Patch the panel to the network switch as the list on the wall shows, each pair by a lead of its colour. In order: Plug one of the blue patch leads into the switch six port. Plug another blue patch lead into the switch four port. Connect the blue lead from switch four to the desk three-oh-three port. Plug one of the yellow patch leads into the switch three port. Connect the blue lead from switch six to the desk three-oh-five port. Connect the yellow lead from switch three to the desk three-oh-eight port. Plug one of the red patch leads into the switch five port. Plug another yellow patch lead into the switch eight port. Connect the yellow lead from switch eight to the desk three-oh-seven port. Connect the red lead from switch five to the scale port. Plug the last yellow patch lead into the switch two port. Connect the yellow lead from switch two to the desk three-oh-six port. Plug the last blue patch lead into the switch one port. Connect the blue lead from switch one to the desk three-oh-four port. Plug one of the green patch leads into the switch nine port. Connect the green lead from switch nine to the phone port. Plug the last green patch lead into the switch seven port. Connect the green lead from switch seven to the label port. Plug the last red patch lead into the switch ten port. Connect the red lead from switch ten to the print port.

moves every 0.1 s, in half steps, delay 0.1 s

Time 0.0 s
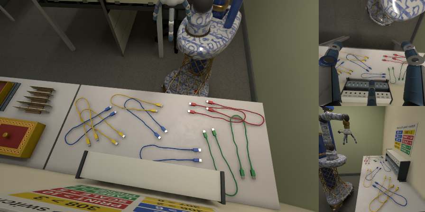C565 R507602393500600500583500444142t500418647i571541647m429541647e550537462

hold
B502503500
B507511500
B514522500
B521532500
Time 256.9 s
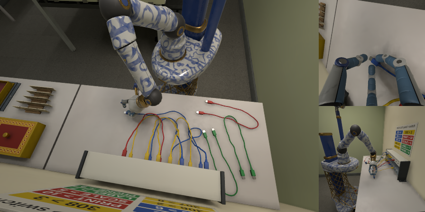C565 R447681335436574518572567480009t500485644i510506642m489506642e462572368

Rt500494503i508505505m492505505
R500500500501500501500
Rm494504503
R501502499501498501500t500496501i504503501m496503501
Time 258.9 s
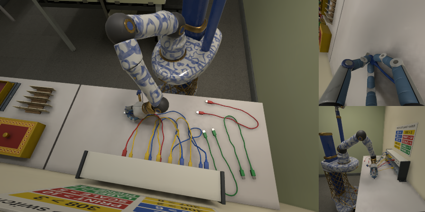C565 R447689331427566514565575487011t500489647i514505646m486504647e464581358

Rt500505497i491498497m510497496
Rt500508495i487495495m515494494
R500498500t500509495i486495493m515494493
R500488500t500509495m515495493
R500480500t500507496i486496493m515495492
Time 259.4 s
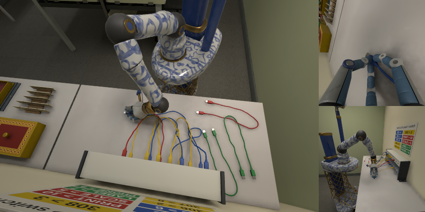C565 R447689331427566514565575487007t500493645i513504646m487504647e464580359

R500472500
R500472500t500505498
R500478500
R500486500
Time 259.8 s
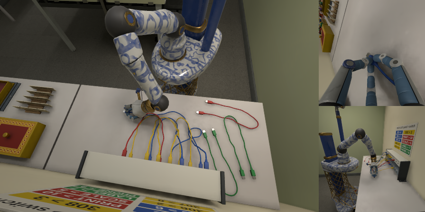C565 R447684331427567514565575487007t500493645i513504646m487504647e465576361

Ri485496493m515496492
hold
hold
R499484501512496484500t500508495i480493488m521492487e486486526
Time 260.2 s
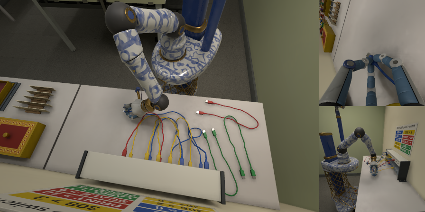C565 R447682331427567514565575487007t500493645i513505646m487504647e465575362

R501468501523492470500t500509495i478492487m522492486e478472546
R511462505526486461500m523492486e481466554
R530464512525482454500i478492487e483466556
R556470523519480454500e487468554
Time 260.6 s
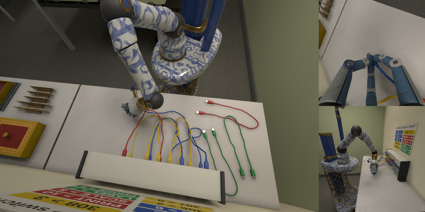C565 R450676332443579521582558504006t500494645i513505646m488504646e461568373

R580476532515478456500t500508496m522493487e491472550
R591478538509476456500e494472552
R594478535502474458500e491474555
R597474523496470458500e486482558
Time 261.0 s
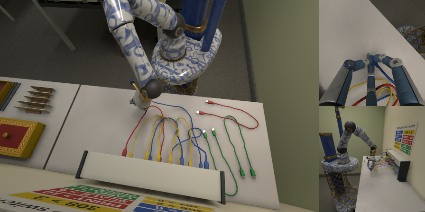C565 R468671338468593520593527524006t500494645i513505646m488504646e460561385

R596470507491466455500
R592468485482464458500t500507496i477493487m523493487
R588464466474462464500
R581464447470462471500
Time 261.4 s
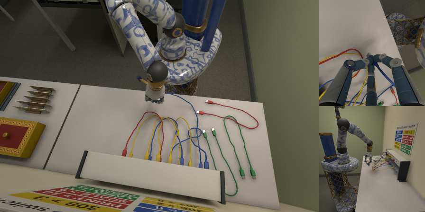C565 R490664337494600504588504547006t500494645i513505646m488504647e457560395

R574464435466464478500i478493487m523494486e476520505
R564464428463466487500e487514493
R559464421460468495500i478494487e501504484
R556466418459470502500t500506497
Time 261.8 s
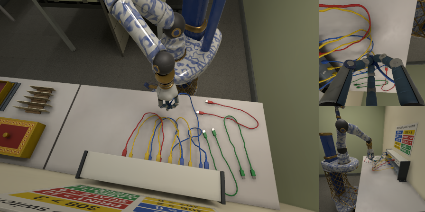C565 R505656322508597479572509568006t500494645i513505646m488505646e455562393

R553466415458472507500i477494487
R552466414459474514500
R552468417459476519500m524494486e560470461
R553468415458478526500e570472456
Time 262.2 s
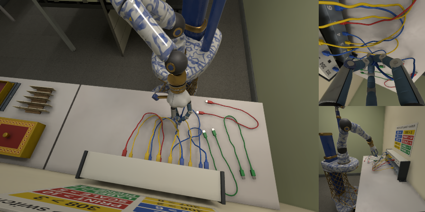C565 R517648302508588453555536575006t500494645i513505646m488505646e465557386

R549472417461480529500e570482450
R541482423467484532500i477494486e560498444
R528492430470488535500t500505497e548512438
R516510435472490535500
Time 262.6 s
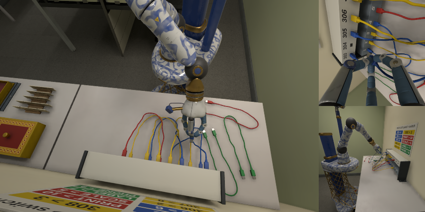C565 R525643286499575434535562570006t500494645i513505646m488505647e475556377

R506522439475492532500
R502524455482496524500
R499518472489498517500t500505498i476494486
R500510486493498510500
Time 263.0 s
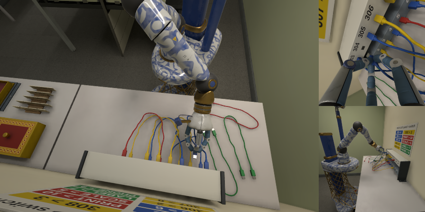C565 R526647272486561422513579559006t500494645i513505646m488505647e482563362

hold
hold
Rt500504498
R500500500m525494485
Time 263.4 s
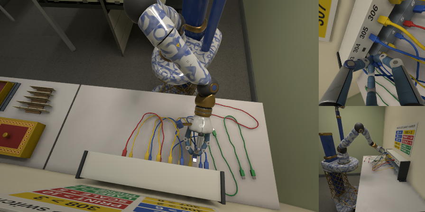C565 R526648271485559420511581558006t500494645i513505646m488505647e483564361

R497496492503500500500
R493492482504500498500i476495486
R494492480
R495496482501498499500
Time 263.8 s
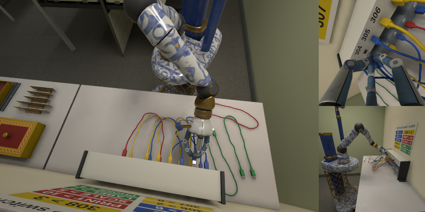C565 R525647268485560422511580559006t500494645i513505646m488505647e483564361

R497498483
R497498486
R500498492
R498500496t500503498
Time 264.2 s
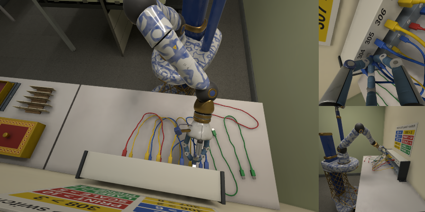C565 R525646265486561422511579560006t500494645i513506646m488505647e482564360

Ri475494485
R499500499m525495485
Rt500506497i470491479m530491479
R498502493t500515491i462485468m538486467
R498502487t500516490i461485465m540485465
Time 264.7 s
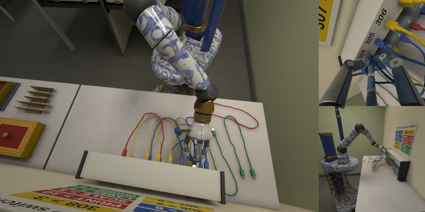C565 R525647265486561422511579560005t500495644i512505646m488505646e483565360

R497506483m540485465
R495508482t500514491i463486468m539486467
R494506483t500513492e496512490
R494504486e494510494
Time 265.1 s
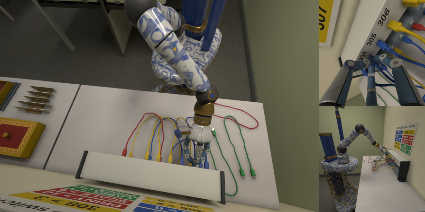C565 R525647263486560422511580559004t500496644i512506645m488505646e483566359

hold
R497506492
hold
hold
R498504496t500506497i479491487m522491486
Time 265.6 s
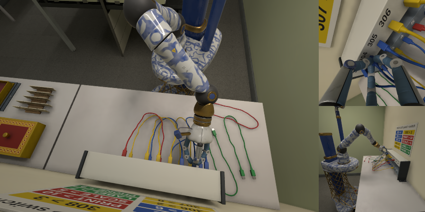C565 R525647263486561422511580560004t500496644i512505645m488505646e482566359

R499502499t500499500i499500500m501500500
R499502499i500501500m500501500
R500500500t500499500i501501500m499501500
R500500506t500498500m499501500
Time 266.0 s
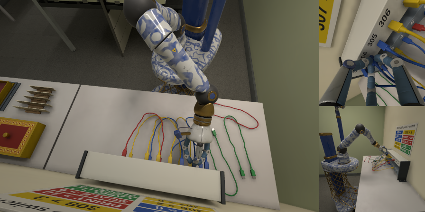C565 R525647263486561422511580560008t500494644i514506646m486506647e482566359

R500498511t500497499i501501499m499501499
R500494517t500489501i505504500m496504500
R500492517t500489502i506505500m496505499
Rt500491502i503504501m497504500
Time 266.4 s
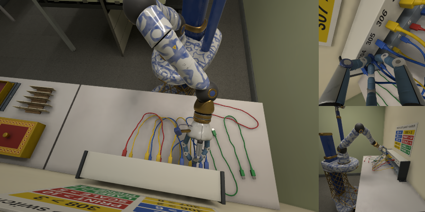C565 R525646265486561422511580560017t500487644i517508646m484508646e482564360

R500498503t500496501i500501501m500501500
Rt500498501i498499501
Ri498499500
R501498501
R503488511
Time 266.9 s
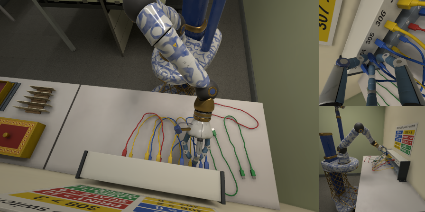C565 R525645266486561422511580560024t500480647i518510647m483510646e482564361

R503476525
R504466534
R505460538e506466539
R508456544e508462547
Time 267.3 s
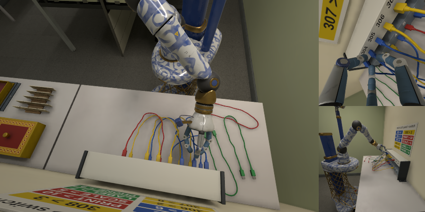C565 R526640272486560422511580559024t500480647i518510647m483510646e483559366

R508456547e514460552
R505466535
R502478521
R502490510
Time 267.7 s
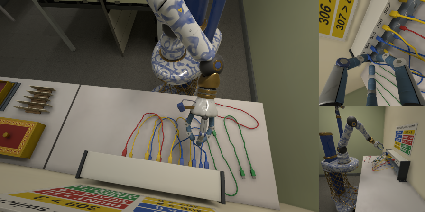C565 R527631281486560422511580559024t500480647i518510647m483510646e486551377

hold
hold
hold
B499502500
B497506500
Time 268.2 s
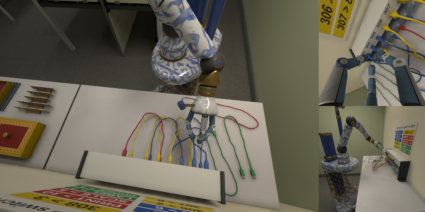C565 R527630281486561422511580560024t500480647i518510647m483510646e486549379

B494513500
B491520500
B488526500
B485530500
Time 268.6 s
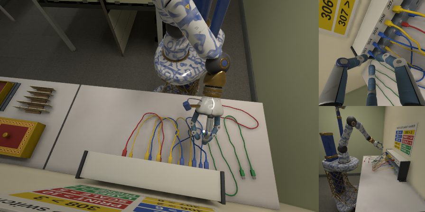C565 R533630280486561422511580560024t500480647i518510647m483510646e492549378

B484533500
B483535500
B483536500
B484535500
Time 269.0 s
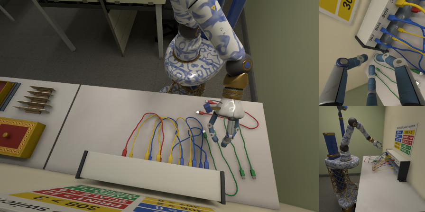C565 R551631278486561422511579560024t500480647i518510647m483510646e513549375

B485532500
B486529501
B488524500
B491519500
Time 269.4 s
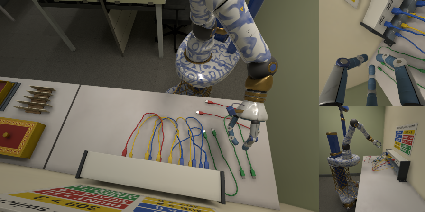C565 R565630275486561422511580560024t500480647i518510647m483510646e524549373

B494513500
hold
hold
hold
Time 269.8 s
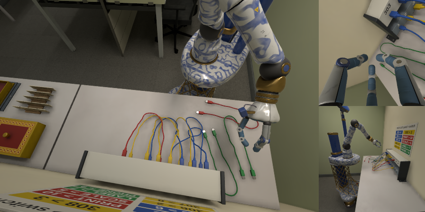C565 R572630274486561422511580560024t500480647i518510647m483510646e531549372

hold
hold
hold
R499504513508510483500
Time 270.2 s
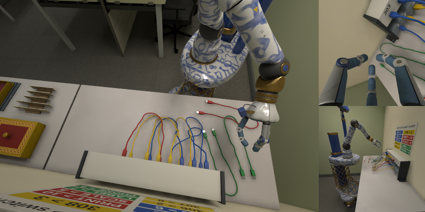C565 R572630275486561422511580560024t500480647i518510647m483510646e531549372

R498510528516522466500
R497514538520530459500
R498516542525534457500e475504512
R499518544527538457500
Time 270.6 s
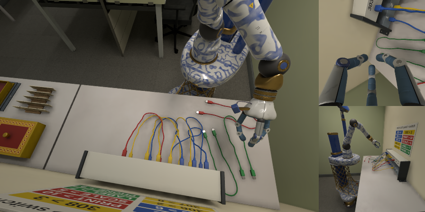C565 R571633280489570430536568563024t500480647i518510647m483510646e529548375

R498518542529542458500
R498518542532546461500
R498520542532546467500
R495522540532548470500
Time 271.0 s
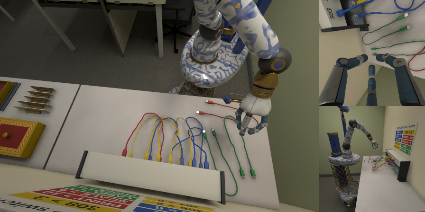C565 R571637290495586449573538557024t500480647i518510647m483510646e523550376

R496520535533552474500
R495522531535554478500e490520473
R495524526534554482500e492522468
R495526520532554487500
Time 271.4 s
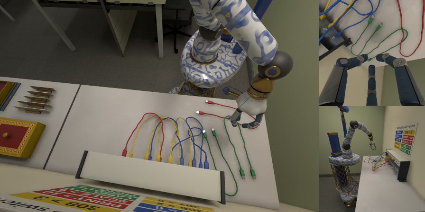C565 R571642299499596473595510529024t500480647i518510647m483510646e520553373

R493526516534556491500
R492530509534556496500
R490530499533554501500
R490532493533556506500
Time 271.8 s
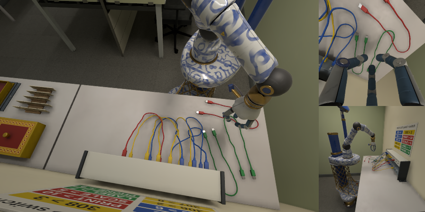C565 R569649303500600502598501481024t500480647i518510647m483510646e522560361

R488534489531556511500
R488536483531554514500e521554434
R487538476530552518500e526562433
R485542475530552523500e537566433
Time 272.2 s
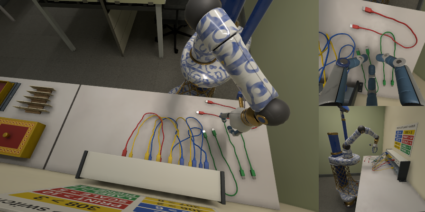C565 R567656302498597524584515448024t500480647i518510647m483510646e526568351

R488544475529552528500e543570435
R487548473528550532500
R487554473528546535500
R487564473523540536500
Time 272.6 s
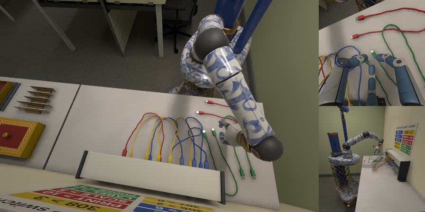C565 R563666296494587548552544427024t500480647i518510647m483510646e535584336

R488570475519536535500
R493558482515526528500
R497538489507514518500
R497518494
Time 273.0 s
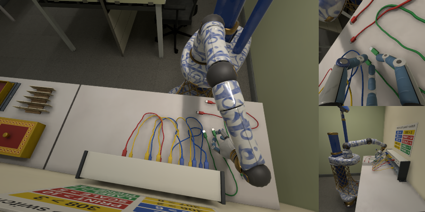C565 R561680292488575565516566427024t500480647i518510647m483510646e549610326

R499506499500500503500
hold
hold
hold
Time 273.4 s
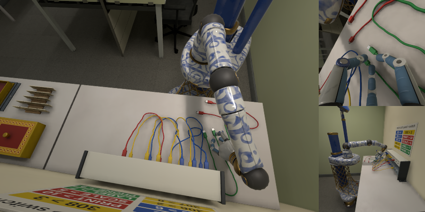C565 R561681291487574566513567427024t500480647i518510647m483510646e550611325

hold
R499498499
hold
hold
hold
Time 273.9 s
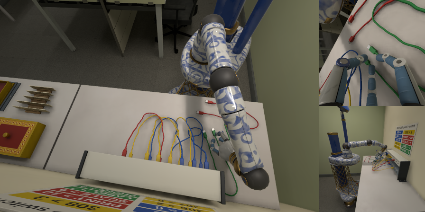C565 R560681291487574566514567427024t500480647i518510647m483510646e550611325

R500512517
R504524534
R504526534
R503524525
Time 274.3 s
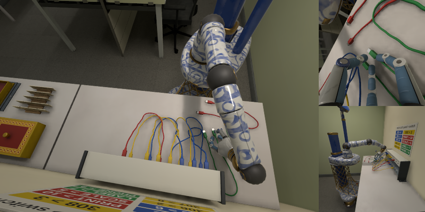C565 R561686297487574566514567427024t500480647i518510647m483510646e546607326

R500522517
R499520510
R499512504
hold
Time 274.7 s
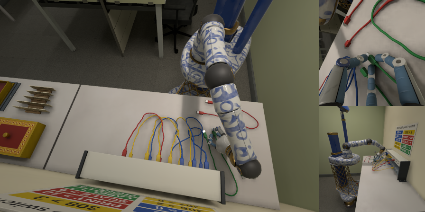C565 R561689299487574566514567427021t500480647i516507645m484507645e545606327

Rt500505500i497501501m503501501
hold
Rt500505500
Rt500505500i501504501m499503501
